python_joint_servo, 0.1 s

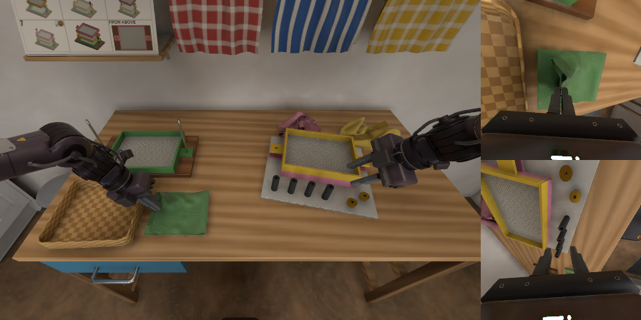R joints 100 84 -95 113 -65 15 29, 480 -298 170, 31 42 -85, -94 0 -34, 36. L joints 105 65 -123 104 -54 21 -49, 457 246 52, 0 -42 -91, 0 -91 42, 2. Torso joints 685. Base. Head 0 47. Camera 134 0 596, 68 0 -73, 0 -100 0
right.servo_j([1.745, 1.468, -1.658, 1.977, -1.127, 0.262, 0.506])
right.gripper.move(0.036)
left.servo_j([1.834, 1.137, -2.146, 1.820, -0.936, 0.359, -0.856])
left.gripper.move(0.002)
torso.move(0.685)
base.move(0.000, 0.000, 0.000)
head.move(-0.001, 0.820)

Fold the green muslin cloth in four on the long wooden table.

left.servo_j([1.806, 1.153, -2.157, 1.785, -0.908, 0.383, -0.903])
left.gripper.move(0.000)
